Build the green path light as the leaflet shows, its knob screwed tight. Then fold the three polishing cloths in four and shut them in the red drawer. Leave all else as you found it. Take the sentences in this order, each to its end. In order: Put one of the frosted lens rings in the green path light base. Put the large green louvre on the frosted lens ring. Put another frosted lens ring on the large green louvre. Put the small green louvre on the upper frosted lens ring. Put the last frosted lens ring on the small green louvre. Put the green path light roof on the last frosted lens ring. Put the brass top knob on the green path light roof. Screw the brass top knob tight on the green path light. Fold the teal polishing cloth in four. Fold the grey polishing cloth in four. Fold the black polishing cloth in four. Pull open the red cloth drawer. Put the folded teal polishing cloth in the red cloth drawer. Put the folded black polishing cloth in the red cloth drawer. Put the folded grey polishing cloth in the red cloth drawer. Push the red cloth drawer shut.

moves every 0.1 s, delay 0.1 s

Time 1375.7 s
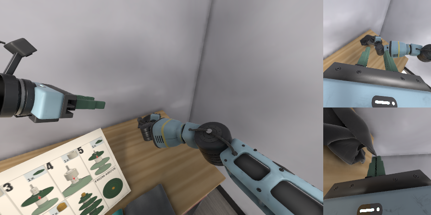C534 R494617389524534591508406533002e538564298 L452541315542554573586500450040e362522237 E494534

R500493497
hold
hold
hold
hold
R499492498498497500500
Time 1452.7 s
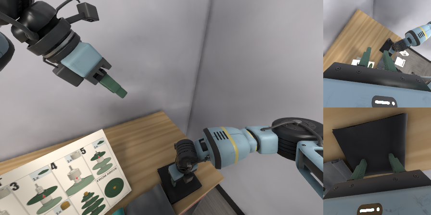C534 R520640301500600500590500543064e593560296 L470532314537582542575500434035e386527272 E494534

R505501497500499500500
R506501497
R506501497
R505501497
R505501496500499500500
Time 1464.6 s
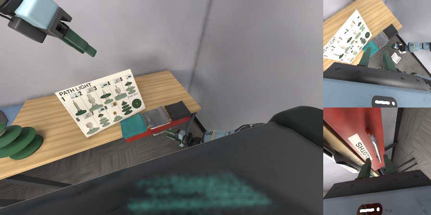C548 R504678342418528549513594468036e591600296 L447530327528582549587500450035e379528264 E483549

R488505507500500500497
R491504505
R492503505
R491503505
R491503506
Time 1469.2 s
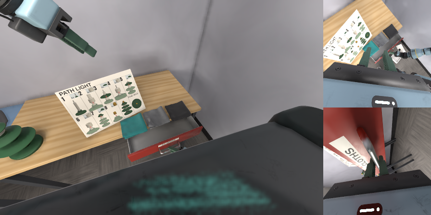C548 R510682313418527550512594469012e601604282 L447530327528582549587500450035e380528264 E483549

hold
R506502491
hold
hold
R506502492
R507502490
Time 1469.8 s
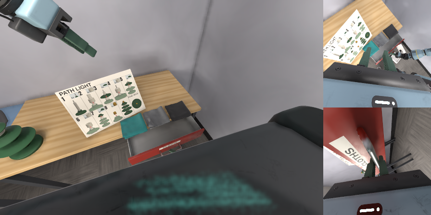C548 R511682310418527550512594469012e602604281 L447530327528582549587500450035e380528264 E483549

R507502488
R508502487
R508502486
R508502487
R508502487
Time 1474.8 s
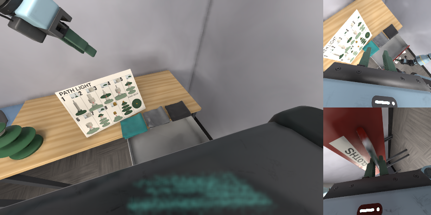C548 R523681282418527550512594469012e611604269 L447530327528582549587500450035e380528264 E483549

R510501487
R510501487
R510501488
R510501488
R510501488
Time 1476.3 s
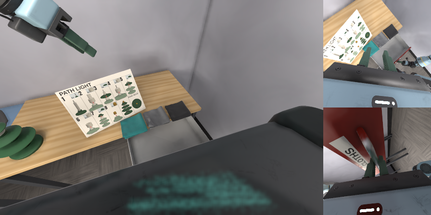C548 R525681275418527550512594469012e612604266 L447530327528582549587500450035e380528264 E483549

R509501493500499499522
R508500494
R504499496500500499504
R507498494
R512496492499500500503
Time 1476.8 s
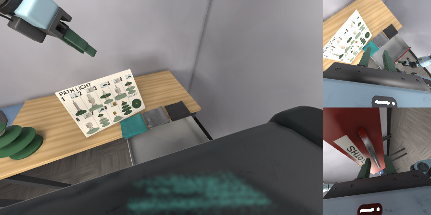C548 R529681272418528550513594470037e614602265 L447530327528582549587500450035e379528264 E483549

R515495490
R514493491
R509482496499500499500e513484505
R505469502498500498503
R504463505497499498500
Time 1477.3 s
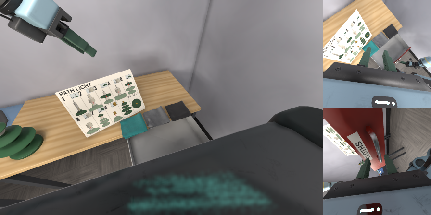C548 R535672269418530549515593467043e621594266 L447530327528582549587500450035e379528264 E483549

R503462504497499499500
R503462504497500499500
R501464504497500499504
R489473509498501499500
R476483514499502498500
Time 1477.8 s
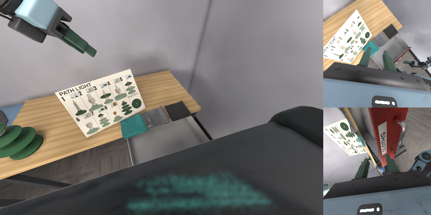C548 R535654273419535547517591462047e630580269 L447530327528582549587500450035e379528264 E483549

R470487516500503498500
R470487516500503499503
R470487516499503499500
R470489517499504498500e486515510
R469495519500504498500
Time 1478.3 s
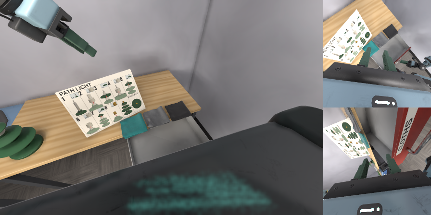C548 R518647282423539552518590460050e624586272 L447530327528582549587500450035e379528264 E483549

R468502521501503499500
R468506522501503499500
R469506523501503499503
R469506523501503498500
R469505523501504498500
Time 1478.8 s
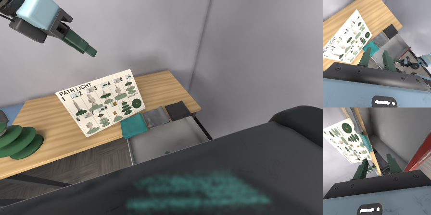C548 R501649294428539557518590460053e611599278 L447530328528582549587500450035e379528264 E483549

R468505523501504499500e469519513
R468505523502503499500e468516514
R468505522502503499500e468515512
R469505523501503499503
R469506522501503498500
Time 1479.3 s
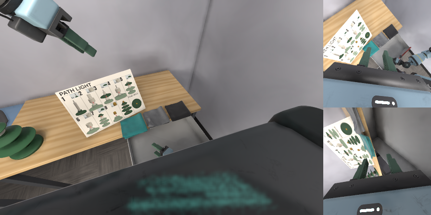C548 R483652306432539562517591462056e594608284 L447530327528582549587500450035e379528264 E483549

R469505522501504499500
R469505522501504499500
R471505521501503499500
R482503513
R494501504
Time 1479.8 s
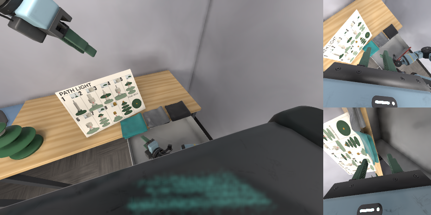C548 R468654317436539567517591463056e578612287 L447530327528582549587500450035e380528264 E483549

hold
hold
hold
hold
R495502505500500500503e493498505
R489504511500501500504
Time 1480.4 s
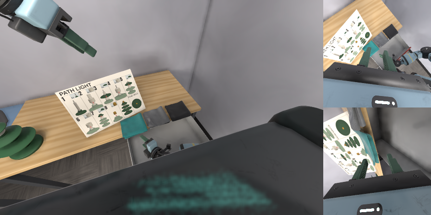C548 R468655317436539566517591462056e577612288 L447530327528582549587500450035e379528264 E483549

R486505514
R487506513
R488504514
R487504513499500501500
R489503512499500501503
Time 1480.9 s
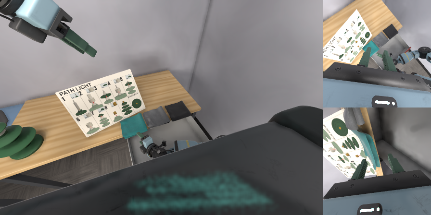C548 R461657325437539567516591462060e569612290 L447530327528582549587500450035e379528264 E483549

R491501510500500500500
R492501510
R491501509
R492500510
R492500510
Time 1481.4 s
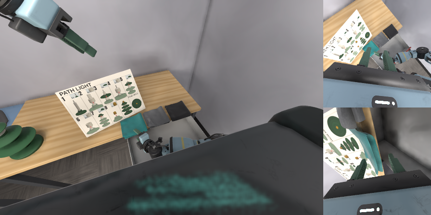C548 R455658330437539567516591462063e563612291 L447530327528582549587500450035e379528264 E483549

R492501509
R492500508500500500490
R496498505
R499496501500500500487
R501496499
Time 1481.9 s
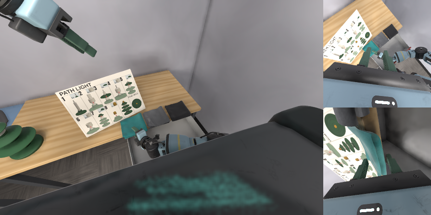C548 R452658334437539567516591462046e560611292 L447530327528582549587500450035e379528264 E483549

R501495499500500500490
R501496499e501497504
R500497498500500500489e501498504
R500497498
R501497498
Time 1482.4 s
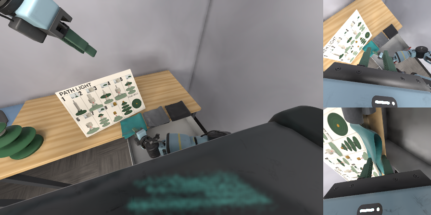C548 R452655333437539567516591462024e561610294 L447530327528582549587500450035e379529264 E483549

hold
hold
hold
hold
R500500500500500500476
hold
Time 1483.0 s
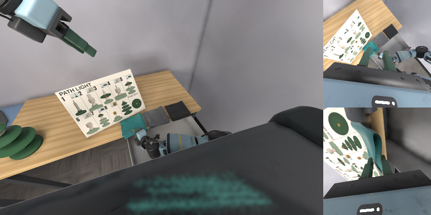C548 R453655333437539567516591462023e561610294 L447530327528582549587500450035e379528264 E483549

hold
hold
hold
hold
R502497497498500499500
R503493494496500498500
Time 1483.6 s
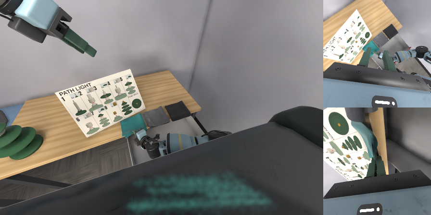C548 R453654333437539567516591462003e562610294 L447530327528582549587500450035e379528264 E483549

R503490493496500498500
R503489492496501499500
R503490492496501499500
R503490493496500498500
R503490493496500498500
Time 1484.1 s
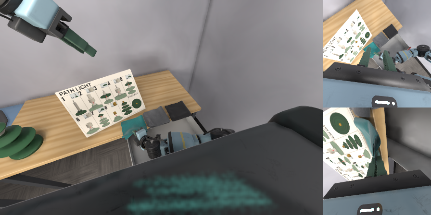C548 R455649329438546564519587455003e565608297 L447530327528582549587500450035e379528264 E483549

R503490492495500498500
R503490491495500498500
R503490491496500498500
R504490492496500498500
R504490492495500498500
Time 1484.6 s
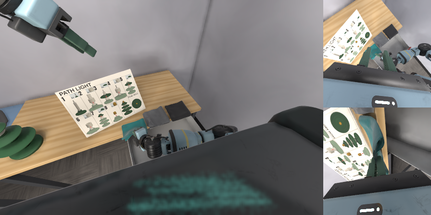C548 R456644324440553560522583448003e566605299 L447530327528582549587500450035e379528264 E483549

R503490492495500499500
R503491491495500498500
R506493489495500498500
R510496487494500498500e506495504
R511497486494500497500
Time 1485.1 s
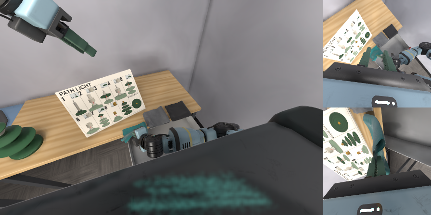C548 R459639319442561554525576441003e568603301 L447530327528582549587500450035e379528264 E483549

R511497487494500497500
R511497486493500497500
R510499487494500498500
R508504492496500498500
R507511497497500499500
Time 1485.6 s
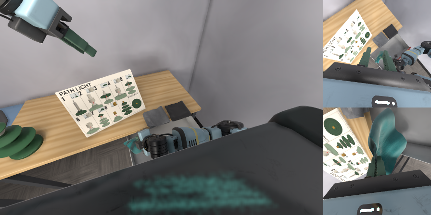C548 R465638312445569547528568433003e571602301 L447530327528582549587500450035e379528264 E483549

R506514500498500499500
R506514501
R506513500499500499500
R506513499498500499500
R506514500
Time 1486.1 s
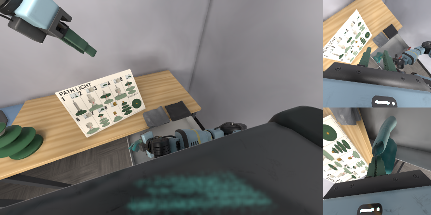C548 R468645311446571545530566431003e575604299 L447530327528582549587500450035e379528264 E483549

R505513500498500500500
R503508500
hold
hold
hold
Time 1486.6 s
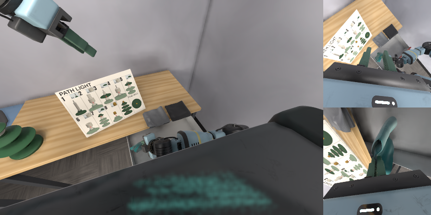C548 R470649311446572543530564429003e576604298 L447530327528582549587500450035e379528264 E483549

hold
hold
hold
hold
hold
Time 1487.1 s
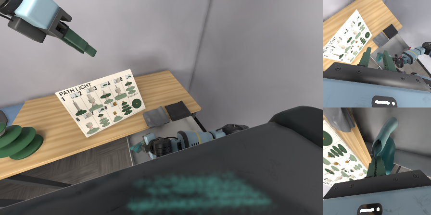C548 R470649311446572543530564429003e576604298 L447530327528582549587500450035e379528264 E483549

hold
hold
hold
hold
hold
